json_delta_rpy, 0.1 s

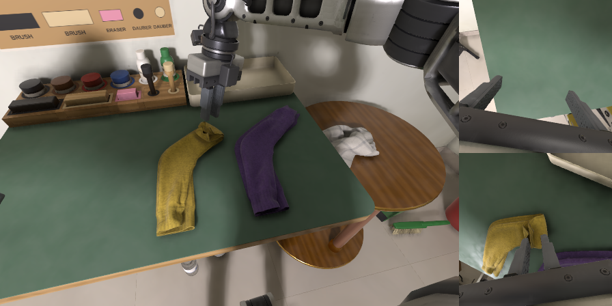R 508 -81 844, -14 22 -96, 51 -82 -26, 20. L 369 304 889, 23 -10 -97, -40 -91 0, 110. Base. Head -15 48. Camera 116 -20 1149, 65 -17 -74, -26 -97 0

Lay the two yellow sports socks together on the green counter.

{"right": {"position": {"x": -1.5, "y": 2.5, "z": -2.0}, "rotation": {"roll": -0.6, "pitch": -0.4, "yaw": 0.0}, "grip": 0.52}}
